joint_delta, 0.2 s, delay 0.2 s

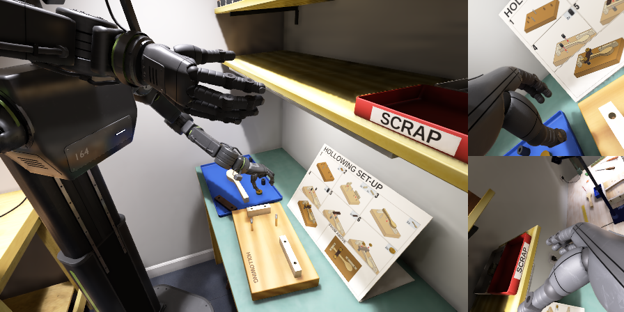R joints 142 40 -120 134 -134 69 22, 515 -80 646, 74 65 -16, 59 -75 -30, 81, tips 13 -10 103, 18 89 104, 3 90 105, -11 90 102, -24 88 86. L joints -13 45 -20 110 -15 -63 82, 420 366 129, 19 12 -98, -79 -57 -22, 48, tips 13 -9 105, 20 -69 105, 5 -70 106, -9 -33 55, -18 -33 50. Torso joints 921. Base. Camera 619 -371 703, -34 80 -49, 93 35 -8

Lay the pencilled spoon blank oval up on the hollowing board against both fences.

R500499500499501500500500 L361642567528640458476500t500500500i500499500r500500500l500500500 B500500500
